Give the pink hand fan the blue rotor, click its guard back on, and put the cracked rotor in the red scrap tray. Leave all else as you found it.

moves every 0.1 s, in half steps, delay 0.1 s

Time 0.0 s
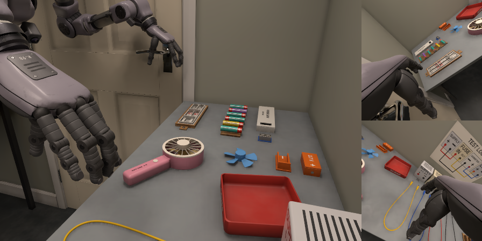C523 R462545322500600500595500470096t515488623i526605624m505606625r484606622l460602603e368517361 L480545496500600500405500530096t515512623i526395624m505394625r484394622l460398603e383511533

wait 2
Lr501511501l500502501
Lr504542494l505524507
Lr505563467l511553495
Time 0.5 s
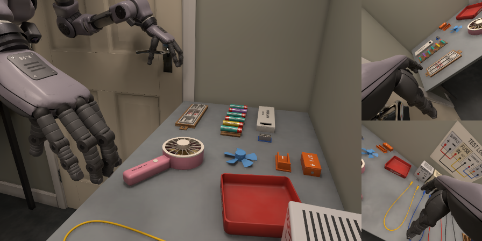C523 R462545322500600500595500470096t515488623i526605624m505606625r484606622l460602603e368517361 L480545496500600500405500530096t515512623i526395624m505394625r484400622l461399604e383511533

Lr504552447l512561467
Lr501524456l508540453
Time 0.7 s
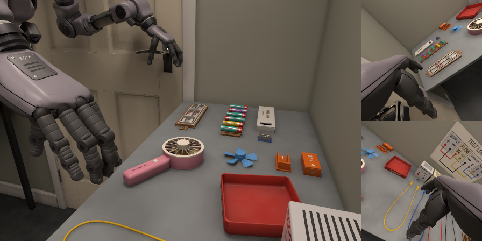C523 R462545322500600500595500470096t515488623i526605624m505606625r484606622l460602603e368517361 L480545496500600500405500530096t515512623i526395624m505394625r488448604l469437607e383511533

Lr500505478l502512464
Lr500501493l499499484
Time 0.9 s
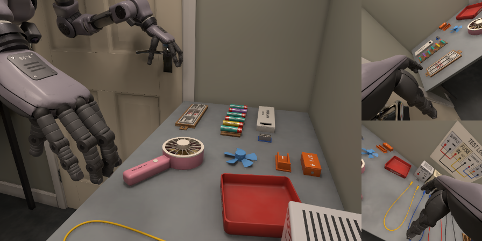C523 R462545322500600500595500470096t515488623i526605624m505606625r484606622l460602603e368517361 L480545496500600500405500530096t515512623i526395624m505394625r489460573l473464570e383511533

Lr500500495l500499494
Rt507504501i500503499m500501500
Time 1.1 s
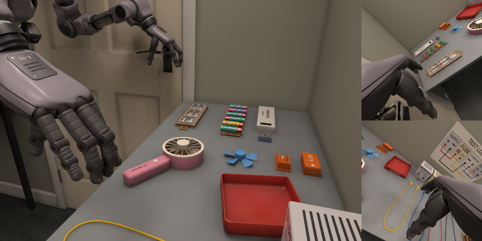C523 R462545322500600500595500470096t515488623i526605624m505606625r484606622l460602603e368517361 L480545496500600500405500530096t515512623i526395624m505394625r489461569l473462562e383511533

Rt537527501i501509496m500509499r500504499
Rt558557487i503525486m500522495r499514495l499505497 Lr500500499l500500499
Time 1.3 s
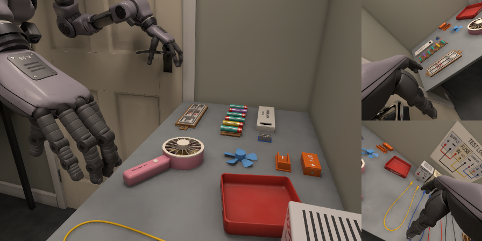C523 R462545322500600500595500470096t519490624i526607624m505607625r484606622l460602603e368517361 L480545496500600500405500530096t515512623i526395624m505394625r489460567l473462560e383511533

Rt551582467i504532477m500539482r497528485l498510493
Rt512589453i503529477m500536479r497531480l496517486
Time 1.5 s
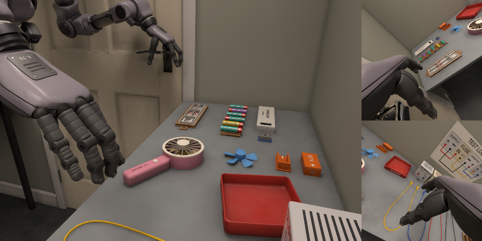C523 R462545322500600500595500470083t563523620i528620617m505622623r483615619l460604602e368517361 L480545496500600500405500530096t515512623i526395624m505394625r489460566l473462560e383511533

Rt487563463i502518482l496517484
Ri501505495m500507493r499509492l498508492
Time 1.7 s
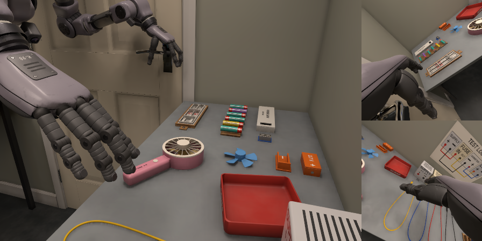C523 R462545322500600500595500470046t577582587i530638603m505648608r481637606l457615594e368517361 L480545496500600500405500530096t515512623i526395624m505394625r489460566l473462560e383511533

Rt492508496i500502498m500499501r500503497l499502497
Rt494498506i499492508m500473517r501489509l500498502
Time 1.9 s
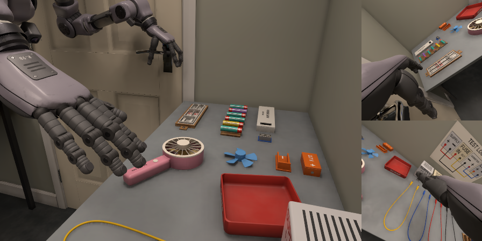C523 R462545322500600500595500470031t562599577i530641601m505651604r480641601l456620588e368517361 L480545496500600500405500530096t515512623i526395624m505394625r489460566l473462560e383511533

Rt489490513i498481515m500417515r506441520l506474515
Rt480484516i497474518m500394474r509402493l514434506
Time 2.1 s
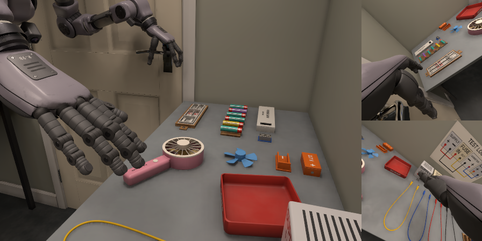C523 R462545322500600500595500470024t560598580i530637604m505636615r481636606l457617591e368517361 L480545496500600500405500530096t515512623i526395624m505394625r489460566l473462560e383511533

Rt475483512i498482511m500420446r507411452l516420472
Rt483488506i499489505r503453439l510445450
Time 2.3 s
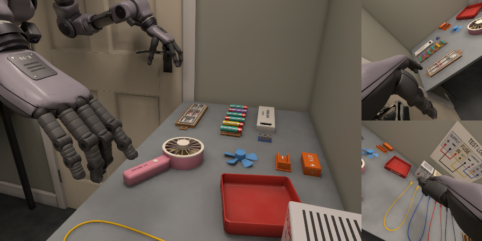C523 R462545322500600500595500470000t548588591i527619617m505553606r488562613l467572605e368517361 L480545496500600500405500530096t515512623i526395624m505394625r489460566l473462560e383511533

Rt491494501i499493503
Rt497496502m500500493
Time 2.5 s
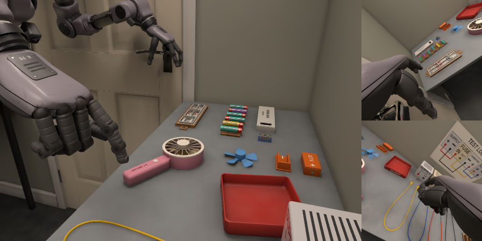C523 R462545322500600500595500470000t535581594i527614619m505540571r489537566l474535564e368517361 L480545496500600500405500530096t515512623i526395624m505394625r489460566l473462560e383511533

Rt498498502m500501494r500501496l500501495
R501500506500496500500t498499501 L501500494500502500500t500497501i500503501m500504500
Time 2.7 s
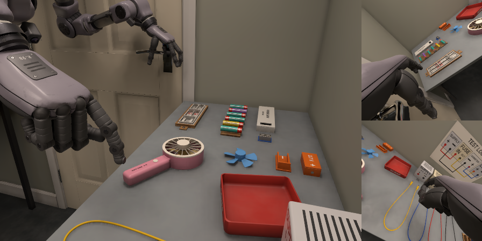C523 R462545322500600500595500470000t534579595i527610621m505540568r489537560l473536555e368517361 L480545496500600500405500530096t515512623i526395624m505394625r489460566l473462560e383511533

R504502518502490498500t499500499 L499500486500508500500t500493501i499507501m500507500
R507504537504482496500 L498502474500516500500t500490501i499510501m500510500
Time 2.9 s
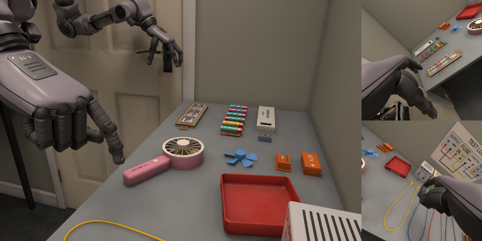C523 R462545323500600500596500472000t533578596i526610621m505541564r489538558l473536554e368518362 L480545495500600500405500531096t515511623i526396625m505396625r489460566l473462560e383512532

R509506555505472494500 L497502464500524500500t500489501i499511500m500511500
R510506565506466495500 L498502456500528500500t500489500i499510500m500511500
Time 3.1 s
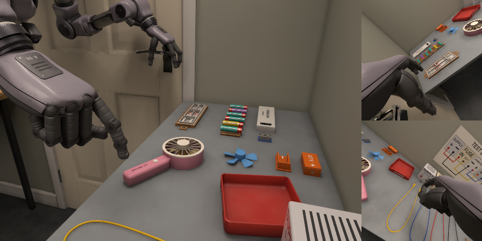C523 R463545327502600502598499480000t533578595i526610621m505541564r489538558l473536554e367518364 L480546492500600500408500538086t515504624i525404626m505402625r489460566l473462560e383514528

R510506565507466493500 L498502454500528500500t500489500i499510500m500511500
R510506567507466493500 L496504451500528500500t500499500i500501500m500501500
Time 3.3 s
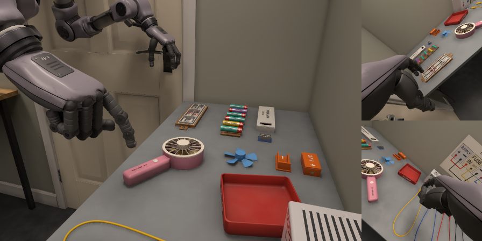C523 R464546335503600504600497493000t533578595i526610621m505541564r489538558l473536554e367519367 L480546487500600500412500548073t515497625i524410626m505409625r489460566l473462560e384516523

R508506567507466493500 L496504453500528500500t500485500i499507500m500508499r500500498l500500499
R508508569507464493500 L498502454500528500500t500498500i500500499m500502500r500499500l500501500
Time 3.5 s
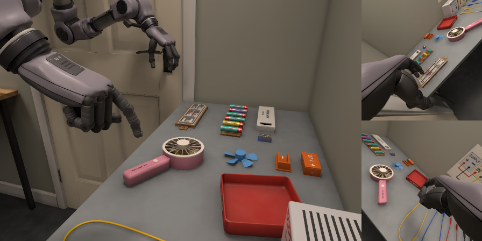C523 R465547342506600507600494505000t533578595i526610621m505541564r489538558l473536554e368520370 L479546482500600500418500557068t515495625i524412626m505411625r489460566l473462560e385518517

R508508567507464493500 L498502454500528502500t500497500i500503500m500505500r500500501l500500501
R508508567509464491500 L496504453500530502500t500494499i500504500m500505500r500500501l500500501
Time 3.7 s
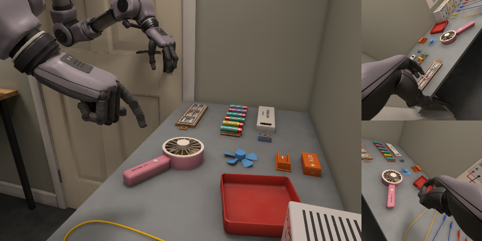C523 R466548349507599510598491518000t533578595i526610621m505541564r489538558l473536554e368520372 L479546477500600501424500565058t515488625i524415625m505415625r489460565l473463559e387519512

R508508567509466491500 L496504453500530500500t501478496i499512499m500512498r500500497l500500498
R504508565507466493500 L496504453500528500500t500496500i500503500m500502500r500500499l500500499
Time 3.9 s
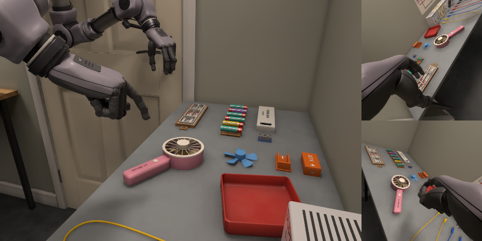C523 R467548357509599513594487531000t533578595i526610621m505541564r489538558l473536554e369520375 L479547472500600501432499573054t515486624i524417626m505418625r489460566l473463560e389521507

R504510567507466491500 L496504455498528500500t500508501i500497500m500496501
R504516565509466491500 L496502457498528500500r500500502l500500501
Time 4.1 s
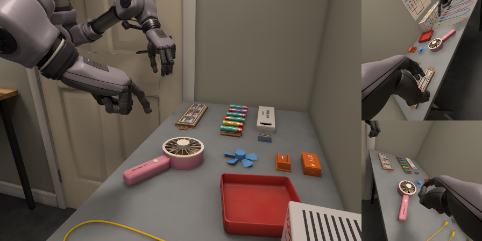C523 R468549364510598517589483542000t533578595i526610621m505541564r489538558l473536554e371520378 L478547467500600501440499580041t515478624i523422625m505422624r489460564l473463559e391521501

R502526566509466491500 L494504457500528500500t500508500
R500534566509466491500 L496504455498528500500m500499500
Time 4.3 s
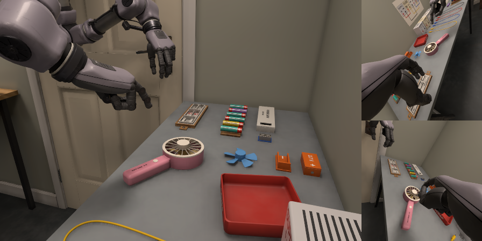C523 R468551372511597521582479553000t533578595i526610621m505541564r489538558l473536554e372520380 L478548462500600500449500586057t515489625i524417625m505417626r489460566l473463559e392522496

R498540566507466491500 L496504455498528498500
R498544568507466491500 L496508457500528498500
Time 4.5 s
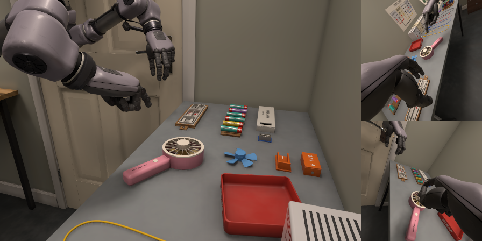C523 R468555379512596525574475562000t533578595i526610621m505541564r489538558l473536554e373520383 L477548457501600500459501591058t515489624i524417625m505417626r489460566l473463559e394522492

R496546568509466489500 L496516455500530500500
R494544568509468489500 L496526457500528502500
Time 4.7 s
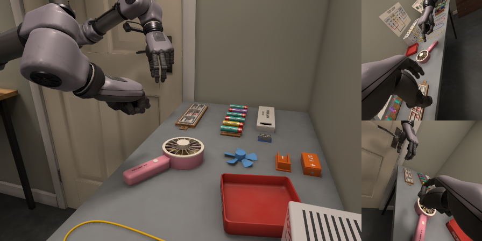C523 R468560386512595529565470570000t533578595i526610621m505541564r489538558l473536554e375520385 L477549453502600500469501595058t515490624i524417625m505417626r489460566l473463559e395521486

R494546570509468489500 L491534461500528502500
R492546568509466489500 L489542463500528502500
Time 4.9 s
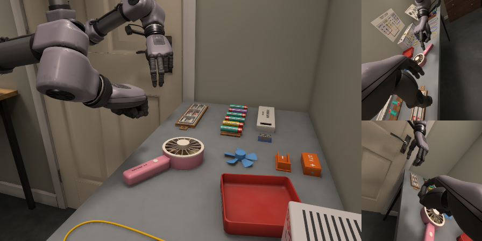C523 R467565394512593534554465577000t533578595i526610621m505541564r489538558l473536554e377519388 L476553448501600500479500598058t515490624i524417625m505417626r489460566l473463559e397521482

R490546567509466489500 L489544461500528500500
R491540557507472489500 L491538465500524500500
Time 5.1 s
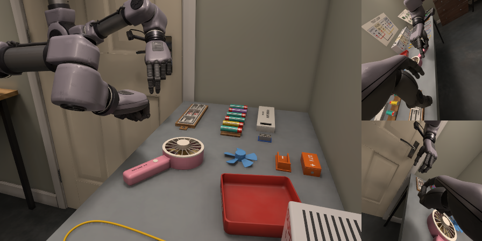C523 R466570402512592539542460582000t533578595i526610621m505541564r489538558l473536554e381518390 L475557444500600500490500599058t515490624i524417625m505417626r489460566l473463559e398520479

R493526540505482492500 L494526477500518500500
R494514522502490496500 L497516488500510500500
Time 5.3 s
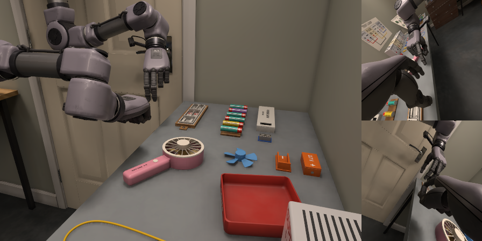C523 R465574408512590542533457584000t533578595i526610621m505541564r489538558l473536554e383517391 L474561440500600500498500600058t515490624i524417625m505417626r489460566l473463559e398520476

R497506508
hold
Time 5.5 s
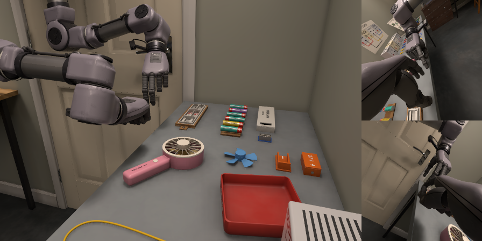C523 R465575409511590543530456585000t533578595i526610621m505541564r489538558l473536554e383517391 L474562439500600500501500600058t515490624i524417625m505417626r489460566l473463559e399520476

hold
hold
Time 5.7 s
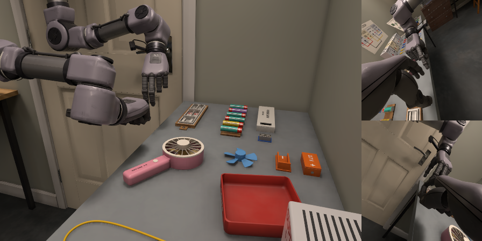C523 R465575410511590543530456585000t533578595i526610621m505541564r489538558l473536554e383517391 L474562439500600500501500600058t515490624i524417625m505417626r489460566l473463559e399520476

B502501496
B509504484
B517507468
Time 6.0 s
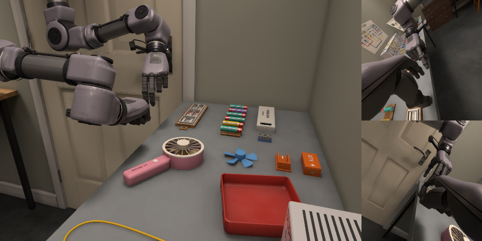C523 R465575409512590542531456584000t533578595i526610621m505541564r489538558l473536554e384517391 L474563439500600500502500600058t515490624i524417625m505417626r489460566l473463559e401520475

B525510453
R504498498 B532512441
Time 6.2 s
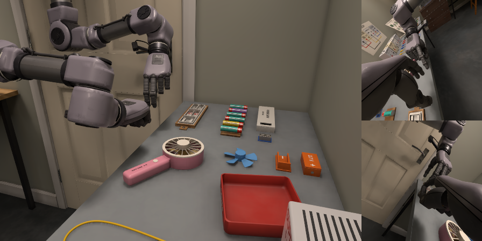C523 R467575404514590542535456583000t533578595i526610621m505541564r489538558l473536554e386517390 L478563433500600500507500600058t515490624i524417625m505417626r489460566l473463559e408520473

B536514433
B539515429
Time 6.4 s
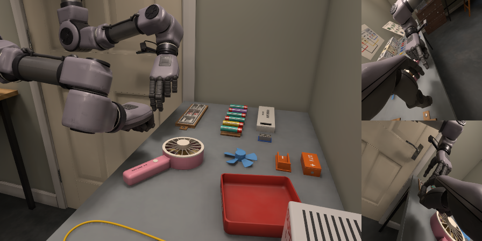C523 R471575394518590540543456579000t533578595i526610621m505541564r489538558l473536554e389517389 L485563423500600500517500599058t515490624i524417625m505417626r489460566l473463559e419520469

B538514431
B535513435
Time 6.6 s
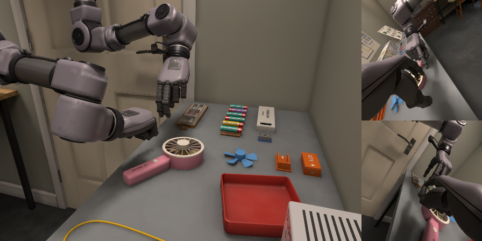C523 R475575384522590538551456574000t533578595i526610621m505541564r489538558l473536554e392517387 L491562410500600500527500596058t515490624i524417625m505417626r489460566l473463559e431520463

B531512441
B525510453
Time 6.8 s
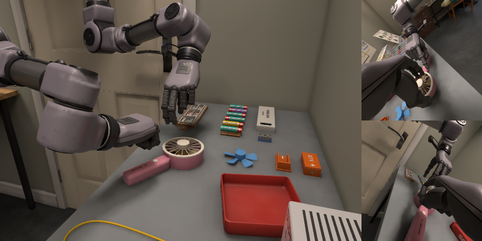C523 R477575373526590536558456568000t533578595i526610621m505541564r489538558l473536554e394517385 L496562398500600500537500593058t515490624i524417625m505417626r489460566l473463559e440520458

B517507468
B508503484
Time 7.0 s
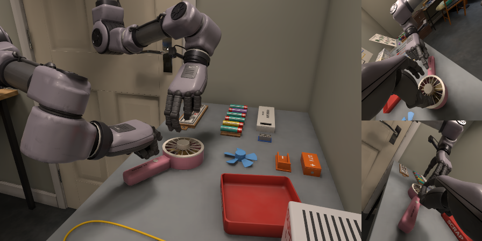C523 R478575366528590534563456564000t533578595i526610621m505541564r489538558l473536554e396517384 L498562390500600500543500590058t515490624i524417625m505417626r489460566l473463559e446520454

hold
hold
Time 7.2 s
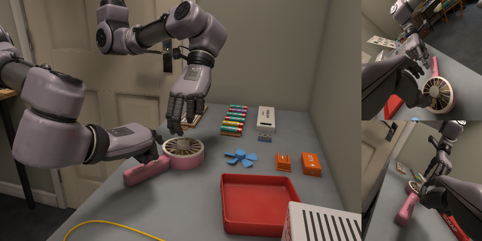C523 R477575364529590533564456563000t533578595i526610621m505541564r489538558l473536554e396517383 L498562388500600500544500590058t515490624i524417625m505417626r489460566l473463559e446520453

hold
hold
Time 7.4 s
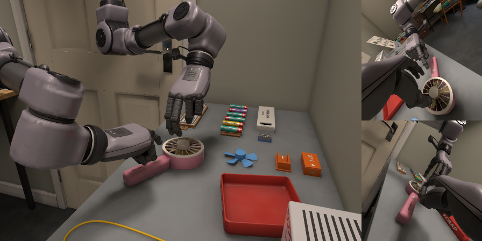C523 R477575365529590534564456563000t533578595i526610621m505541564r489538558l473536554e396517384 L498563388500600500544500590058t515490624i524417625m505417626r489460566l473463559e446520453

hold
hold
R501510502 L501510502t500497500i500502500m500502500
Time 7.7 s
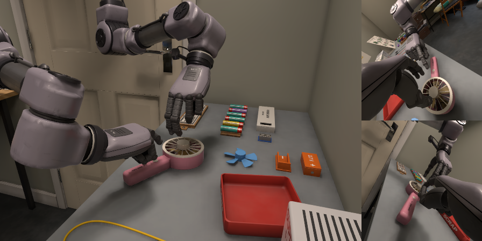C523 R477575365529590533564456563000t533578595i526610621m505541564r489538558l473536554e396517384 L498562388500600500544500590058t515490624i524417625m505417626r489460566l473463559e446520453

R502522506 L500524506t500494500i500505500m500505500
R503536507500498500500 L502540510500498500500m500505500
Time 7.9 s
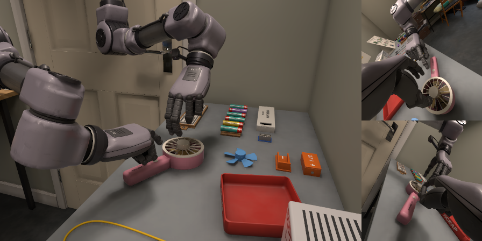C523 R477577365529590533564456563000t533578595i526610621m505541564r489538558l473536554e396517383 L498564388500600500544500590056t515488624i524418625m505418626r489460566l473463559e446520454

R501542508 L502550510t500495500i500505500m500505500
R500538504500498500500 L502546506t500496500i500505500m500505500
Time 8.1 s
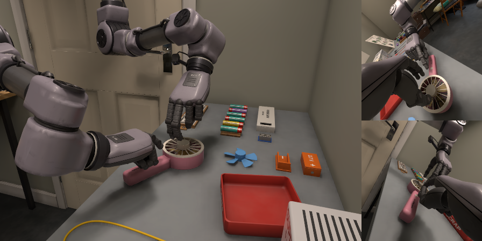C523 R477581366528590534563456564000t533578595i526610621m505541564r489538558l473536554e398516381 L498569390500600500543500590049t515485624i523421625m505421626r489460566l473463559e447520456

R501530502 L501534502t500490499i500506500m500506499r500500499l500500499
R502526499 L500522500t500501500i500501500m500501500r500501500l500499500
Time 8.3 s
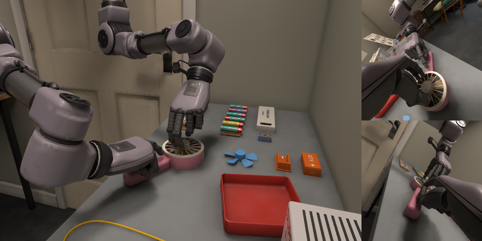C523 R477585367528590534563456564000t533578595i526610621m505541564r489538558l473536554e399516380 L498574390500600500543500590043t515482624i523424625m505424626r489460566l473463559e447520457

R500526500 L500514500t500498500i500502500m500502500
R499530503i500499501 Lt500503500i500499500m500499500l500500501
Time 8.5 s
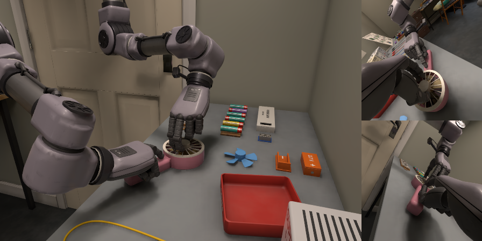C523 R478586366528589535562455564000t533582590i527612620m505541564r489538558l473536554e400515378 L498575390500600500543500590039t516480624i523427625m505426625r489460566l473462559e447520457

R500532504t500496505i500498501 Li500498500
Rt499494508 Li500497500m500498500r500499500
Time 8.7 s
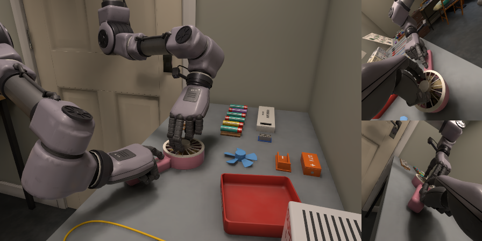C523 R477588366529589535562455564000t533586585i527616619m505541564r489538558l473536554e400514376 L498575389500600500543500590039t516480624i523427625m505427625r489461566l473462560e447520456

Rt499491511 Lt499502501
R502524510t499490513i499490504 Li500496501
